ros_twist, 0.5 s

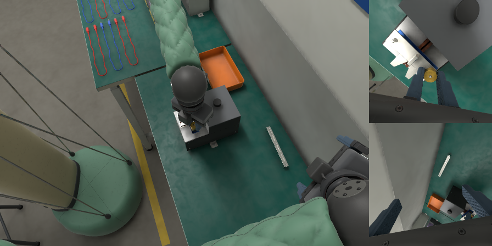R 898 -269 329, 22 56 -80, -61 -56 -56, 110. L 650 -48 130, 0 1 -100, 77 -64 0, 23. Base. Camera 666 -416 836, -6 47 -88, 99 -6 -10

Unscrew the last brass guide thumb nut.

right_twist: {linear: {x: 0.000, y: 0.000, z: 0.000}, angular: {x: 0.00, y: 0.00, z: 0.00}}
right_gripper: {position: 0.110}
left_twist: {linear: {x: 0.000, y: 0.001, z: 0.002}, angular: {x: 0.00, y: -0.01, z: 1.95}}
left_gripper: {position: 0.000}
cmd_vel: {linear: {x: 0.000, y: 0.000}, angular: {z: 0.000}}
